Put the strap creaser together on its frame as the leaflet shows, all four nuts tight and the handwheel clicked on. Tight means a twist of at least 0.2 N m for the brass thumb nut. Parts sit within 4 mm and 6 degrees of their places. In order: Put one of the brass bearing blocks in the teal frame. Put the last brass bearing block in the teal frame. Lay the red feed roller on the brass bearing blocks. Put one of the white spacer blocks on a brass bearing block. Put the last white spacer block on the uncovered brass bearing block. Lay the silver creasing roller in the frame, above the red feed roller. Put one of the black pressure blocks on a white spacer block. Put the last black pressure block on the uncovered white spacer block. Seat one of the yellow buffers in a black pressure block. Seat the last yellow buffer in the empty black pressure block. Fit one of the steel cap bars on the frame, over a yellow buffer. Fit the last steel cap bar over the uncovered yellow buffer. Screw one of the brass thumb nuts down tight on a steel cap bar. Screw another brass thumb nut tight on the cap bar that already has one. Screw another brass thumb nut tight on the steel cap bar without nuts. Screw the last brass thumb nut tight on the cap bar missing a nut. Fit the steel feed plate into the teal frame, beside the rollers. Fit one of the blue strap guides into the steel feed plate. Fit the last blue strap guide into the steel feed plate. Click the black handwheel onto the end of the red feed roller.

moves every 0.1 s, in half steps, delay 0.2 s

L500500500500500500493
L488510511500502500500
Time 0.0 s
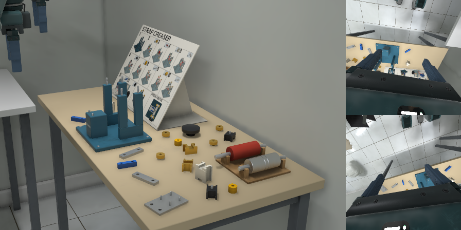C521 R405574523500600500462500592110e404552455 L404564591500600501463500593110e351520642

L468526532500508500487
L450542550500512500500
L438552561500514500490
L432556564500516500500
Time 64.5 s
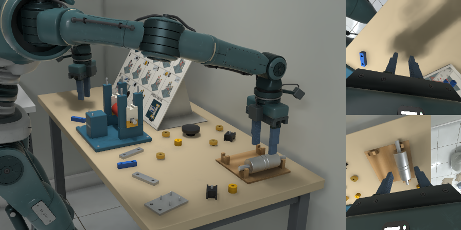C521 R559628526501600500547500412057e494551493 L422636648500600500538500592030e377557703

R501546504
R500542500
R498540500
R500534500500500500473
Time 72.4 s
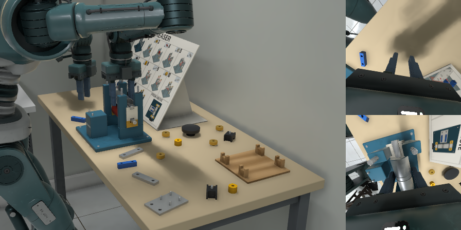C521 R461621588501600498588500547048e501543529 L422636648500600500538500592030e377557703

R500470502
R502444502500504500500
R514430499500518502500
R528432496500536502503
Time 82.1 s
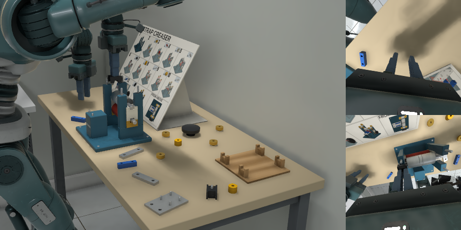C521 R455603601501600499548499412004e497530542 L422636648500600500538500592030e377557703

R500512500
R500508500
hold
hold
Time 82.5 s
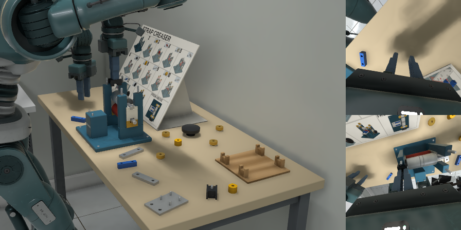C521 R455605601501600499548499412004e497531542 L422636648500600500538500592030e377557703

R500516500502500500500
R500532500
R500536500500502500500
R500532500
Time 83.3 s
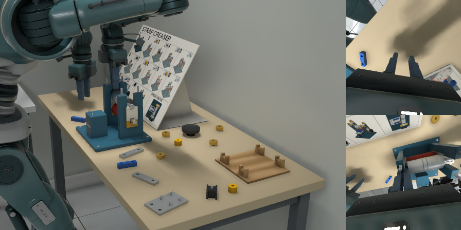C521 R455613601501600500547499412004e498535544 L422636648500600500538500592030e377557703

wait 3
R500500500500500500514
R500500500500500500509
hold
hold
R500490500
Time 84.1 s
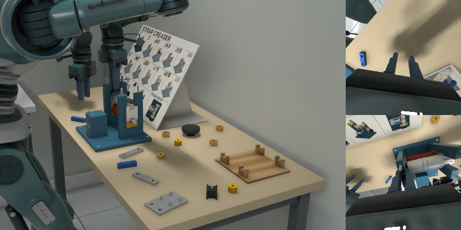C521 R455613601501600500547499412013e498535544 L422636648500600500538500592030e377557703

R502466500
R510446488500506500500
R527444457500522500500
R544454429500538500504
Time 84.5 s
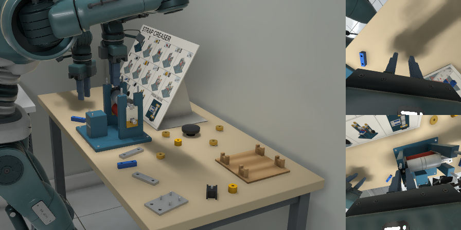C521 R455608601501600500547499412013e498533543 L422636648500600500538500592030e377557703

R556468412500546500500
R561478406500550500500
R561482404500552500500e481498367
R561482404500552500500
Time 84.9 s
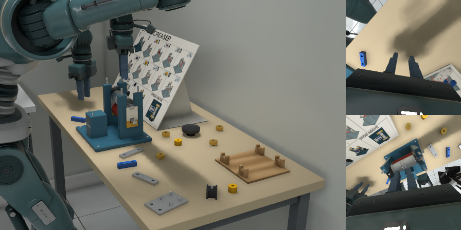C521 R467599583501600500516500401017e498529516 L422636648500600500538500592030e377557703

R563484404498552500500
R563492404498552500500
R563500404498554500500
R562508402498554500504
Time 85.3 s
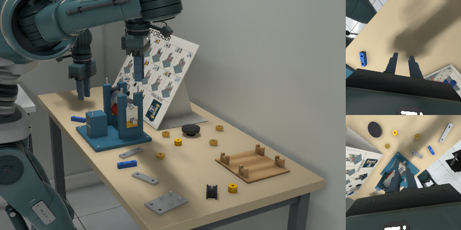C521 R478595566501600500482500402017e493531495 L422636648500600500538500592030e377557703

R564516402498556500500
R565526404498556500500
R561536404498556500500
R557544407498554498500
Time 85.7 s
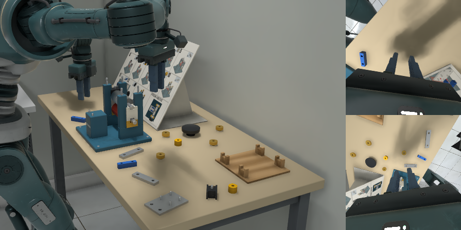C521 R493598544500600501441500419021e477542469 L422636648500600500538500592030e377557703

R556552412498552498500
R555556416500552500500
R555560416500552500500
R555560416500552498504
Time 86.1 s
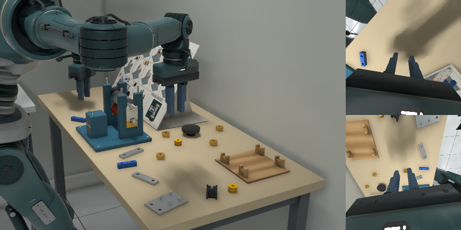C521 R505608525500600501415500448021e466549460 L422636648500600500538500592030e377557703

R553560416498552498500
R553558416498550500500
R553558418500550500500
R547556428500546498500
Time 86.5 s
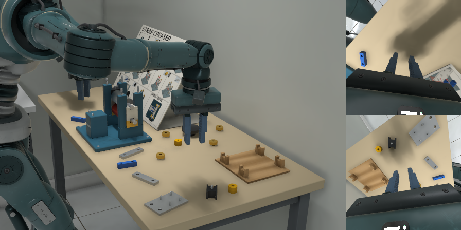C521 R516621508499600500401500483025e462551458 L422636648500600500538500592030e377557703

R530550452500532498500
R515538476500516498500
R508522490500506498503
R503510495
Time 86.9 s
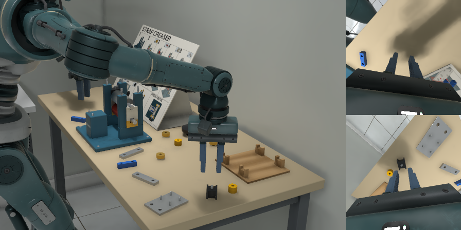C521 R523631497500600501400500507025e463551458 L422636648500600500538500592030e377557703

R502504500500500500500
R500502500500500500495
hold
hold
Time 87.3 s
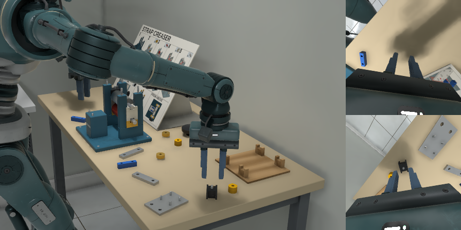C521 R524633496500600501400500509028e464551459 L422636648500600500538500592030e377557703

hold
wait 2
R500514502500500502500
R500530502
R502536500498498502500
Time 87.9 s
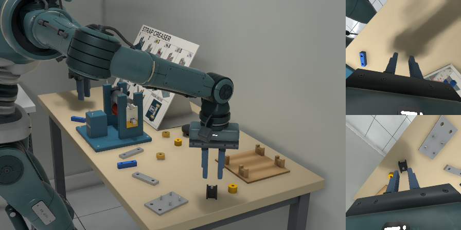C521 R524634496500600501400500509023e464551459 L422636648500600500538500592030e377557703

R500530500498498500477
R500518500500500500500
R500506500
hold
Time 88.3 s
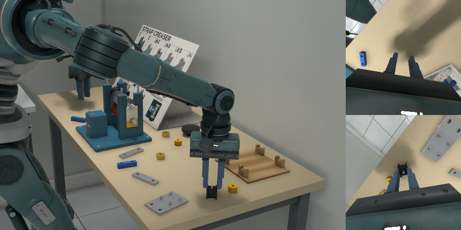C521 R524640496499600500400499508017e467551461 L422636648500600500538500592030e377557703

hold
hold
R500496500
R498474502500498500500
R494448510500494500500
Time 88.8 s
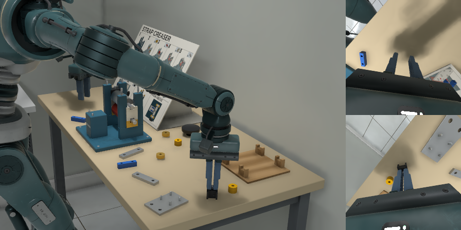C521 R524640496499600500400499509004e467551461 L422636648500600500538500592030e377557703

R475442536500472500500
R457446565500450500500
R448452579500440500500
R445454584500436502500
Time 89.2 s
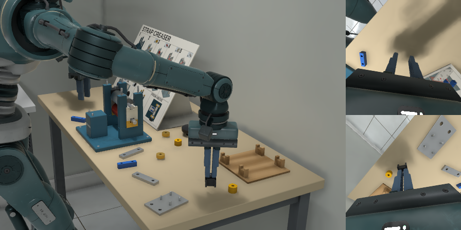C521 R521631501499600500400499495004e463551459 L422636648500600500538500592030e377557703

R443456584500436502500
R443454584500436502500
R443454584500434500500
R443454584502434500500
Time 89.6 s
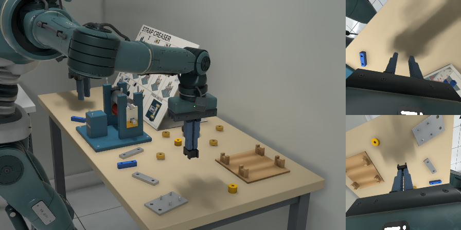C521 R510622517499600500411499455004e464550459 L422636648500600500538500592030e377557703

R443456584502436502500e542482532 Le500502500
R443454583500436502500e550474540
R443454584500436500500
R441456585500434500500
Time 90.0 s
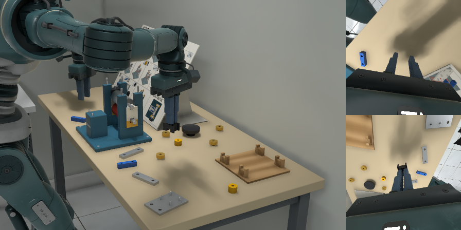C521 R496611536500600500447500415004e474547467 L422636648500600500538500592030e377557703

R443454584500434502500
R443454584500436502500e558460577
R441454585502436500500e553454589
R443456583502436500500
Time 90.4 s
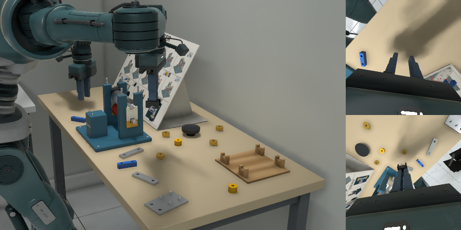C521 R484601554500600499492499400004e487539481 L422636648500600500538500592030e377557703

R444462580500438502500
R451474573500444502500
R469504546500464502500
R488528519
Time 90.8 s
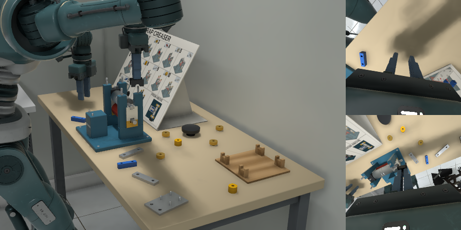C521 R472592571500600499538499407004e496532502 L422636648500600500538500592030e377557703

R498528502502498500500
R500516500
hold
R500502500
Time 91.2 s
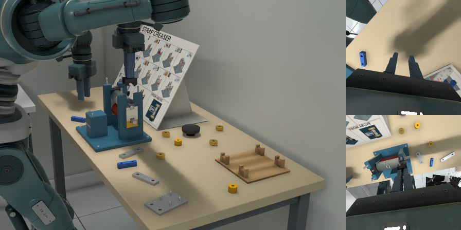C521 R469596575500600499548499412004e497533506 L422636648500600500538500592030e377557703

hold
hold
hold
hold
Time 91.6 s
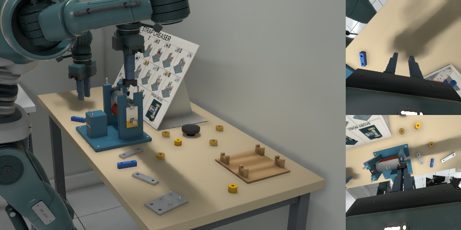C521 R469597575500600500548500412004e497534506 L422636648500600500538500592030e377557703

R500504500
R500508500
R500512500
R500512500
R500510500
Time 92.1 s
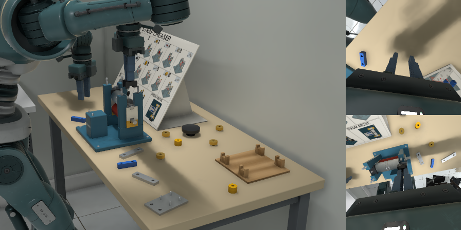C521 R469598575500600500548500412004e497534506 L422636648500600500538500592030e377557703

R500510500
R500510500
R500512500500502498500e501496504
R500512500
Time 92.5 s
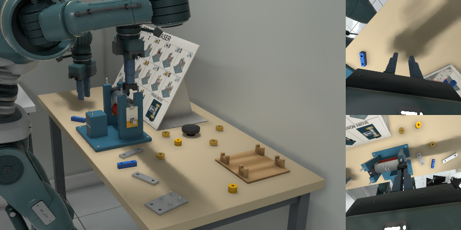C521 R469601575500600500548499412004e498536506 L422636648500600500538500592030e377557703

R498510500500500500500
R500510500
R500510500
R500510500
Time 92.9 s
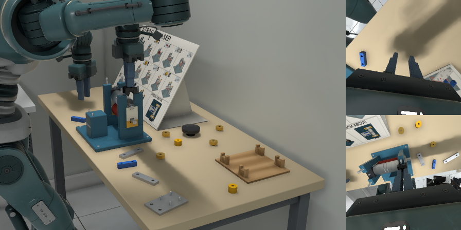C521 R469603575501600499547499412004e498536507 L422636648500600500538500592030e377557703

R500510500
hold
hold
R500500500
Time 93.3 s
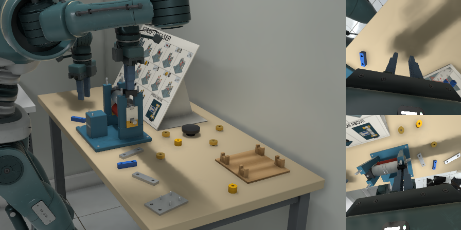C521 R469605575501600499547499412004e498537507 L422636648500600500538500592030e377557703

hold
R500502500
R500516500
R500530500
R500536500
R502532500
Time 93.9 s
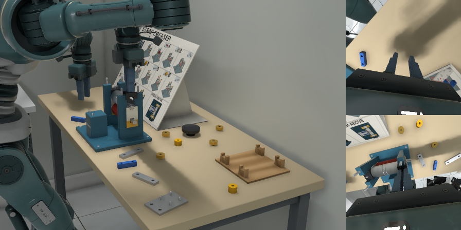C521 R469607575501600499547499412004e498537507 L422636648500600500538500592030e377557703

R500520500
R500506500
hold
hold
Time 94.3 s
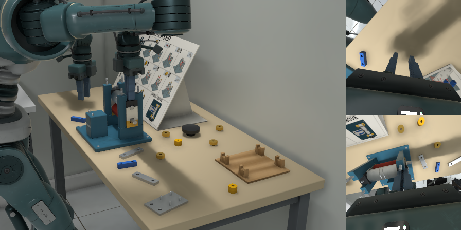C521 R469612575501600499547499412004e499541508 L422636648500600500538500592030e377557703

R500500500
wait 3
R500500500500500500515
R500500500500500500509
hold
hold
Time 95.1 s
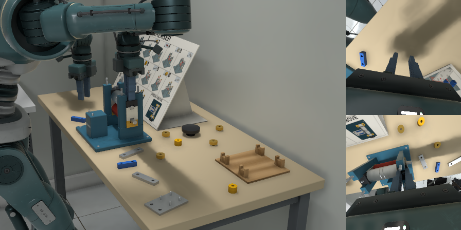C521 R469612575501600499547499412013e499541508 L422636648500600500538500592030e377557703

R500490500
R502466500
R512442497500502500503
R537432492500510500500
R565442488500518500507
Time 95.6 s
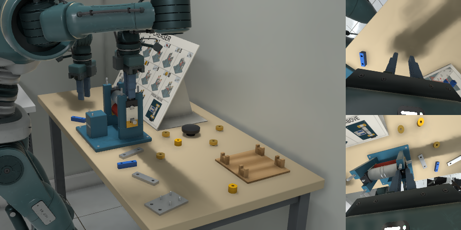C521 R469607575501600500547499412013e498538506 L422636648500600500538500592030e377557703

R586472483500526500500
R590510482500532500506
R580552484500532500500e495522479
R567582489500530498505
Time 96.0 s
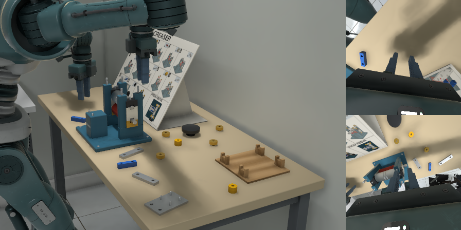C521 R484598572501600500533500406027e495537497 L422636648500600500538500592030e377557703

R556598492500528498500
R547602491500526500505
R545602492500526500500
R538594494500522498500
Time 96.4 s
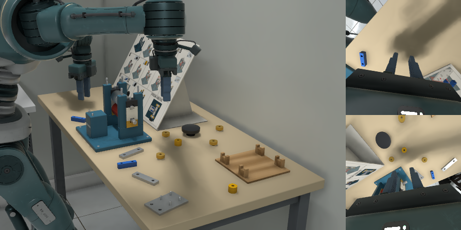C521 R496613570500600499514499401034e495542497 L422636648500600500538500592030e377557703

R524574497502514498500e505524515
R512550499502508500500e504512509
R506526501e501510506
R502512500500500500504
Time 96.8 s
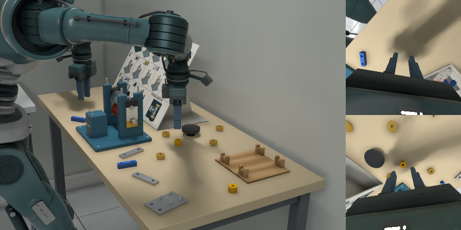C521 R504633569500600500498500400039e497551500 L422636648500600500538500592030e377558703

hold
R498502500500500498497
hold
R500500500500500500500
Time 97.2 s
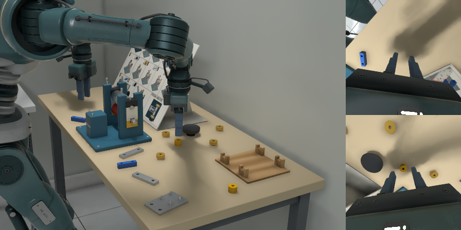C521 R505636569500600500498500400043e497552500 L422636648500600500538500592030e377557703

hold
R500500500
hold
hold
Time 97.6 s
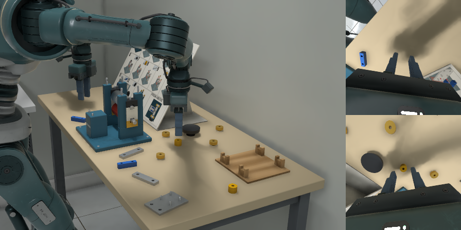C521 R505636569500600500498500400040e497552500 L422636648500600500538500592030e377557703

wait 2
R498520500
R498538500
R498546500
R500538500
R500524500
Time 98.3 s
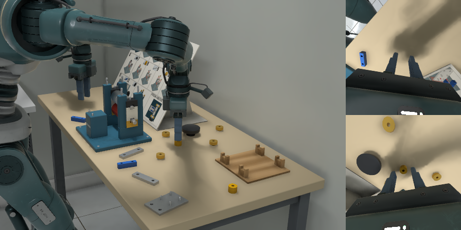C521 R504642569500600500498500400040e497555501 L422636648500600500538500592030e377557703

hold
hold
R498500500500500500473
hold
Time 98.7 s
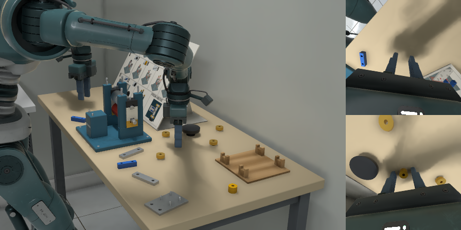C521 R504645569500600500498500400040e497556502 L422636648500600500538500592030e377557703

hold
hold
hold
hold
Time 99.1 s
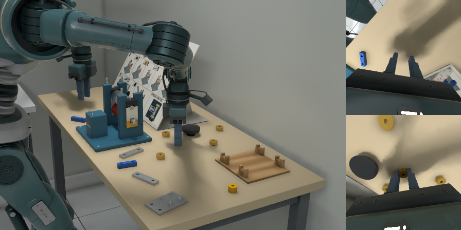C521 R504645569500600500498500400021e497556502 L422636648500600500538500592030e377557703

R500496500
R500472500500500500490
R497444503500498500500
R481424515500492500500
R463414527500486502500e503460505
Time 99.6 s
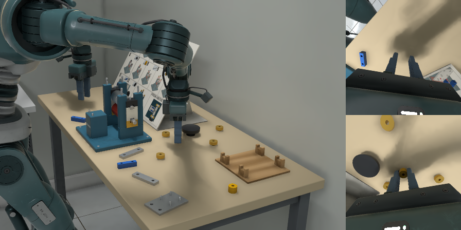C521 R504641569501600500498500400020e497555502 L422636648500600500538500592030e377557703

R452408533500482502500e505456515 Le502498500
R448408534500480500500
R448410534498480500500
R447410537498480500500
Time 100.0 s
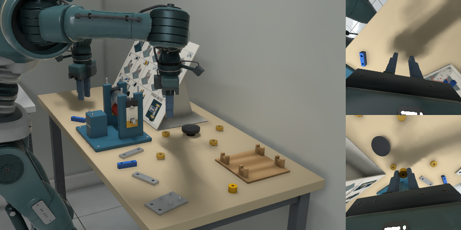C521 R495620576500600500510500401020e498545503 L422637648500600500538500592030e377557703

R441414540500480502500
R436422543500478502500
R428436547500478500500e504458563
R422452552500478500500e502460575
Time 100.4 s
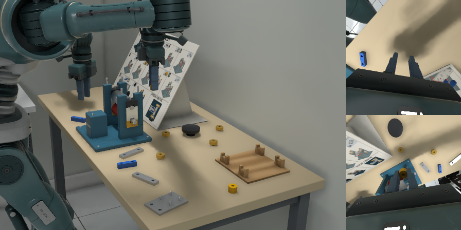C521 R482602583500600500525500403020e499537511 L422636648500600500538500592030e377557703

R414478556500478502500
R413500558500478502500
R420518555500482502500
R431528548500486500500
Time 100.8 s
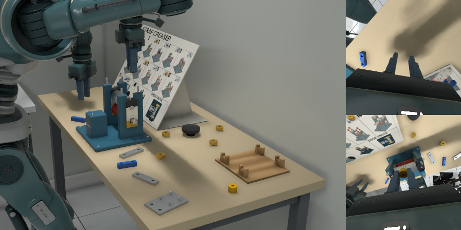C521 R467596593500600499539499408020e499532523 L422636648500600500538500592030e377557703

R457538528500492500500
R484540510
R498530500502498502500
R500516500
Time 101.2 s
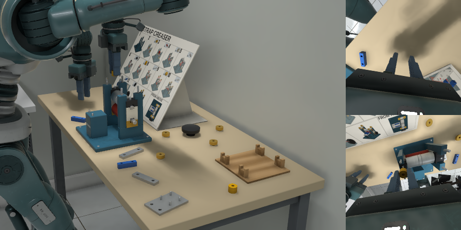C521 R455603601501600499547499412020e498535542 L422636648500600500538500592030e377557703

hold
hold
hold
hold
hold
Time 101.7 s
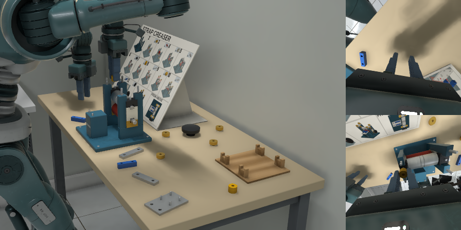C521 R455605601500600500548500412020e498536542 L422636648500600500538500592030e377557703

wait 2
R500502500
R500508500
R500512500500500498500
R500512500
R500510500
R500510500
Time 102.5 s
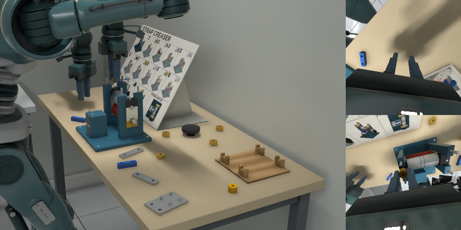C521 R455607601501600500548499412020e498537542 L422636648500600500538500592030e377557703

R500510500
R500512500
R500512500
R500510500
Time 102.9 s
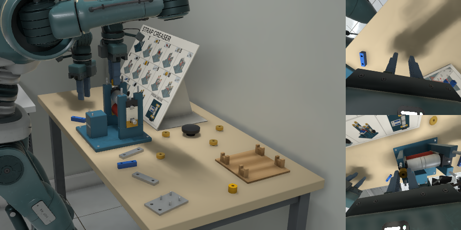C521 R455609601501600500548499412020e499538543 L422636648500600500538500592030e377557703

R500510500
R500512500
R500510500
R500500500
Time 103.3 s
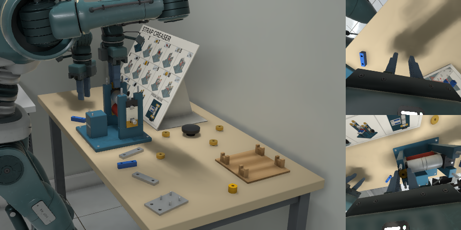C521 R455612601501600499548499412020e499539543 L422636648500600500538500592030e377557703

hold
hold
hold
hold
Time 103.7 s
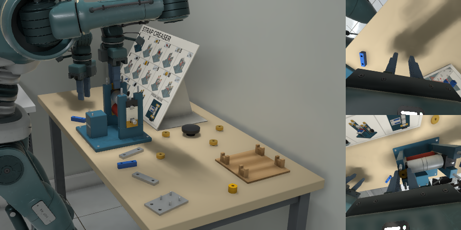C521 R455612601501600500548499412020e499539543 L422636648500600500538500592030e377557703

hold
R500500500500500500514
R500500500500500500510
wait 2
R500498500
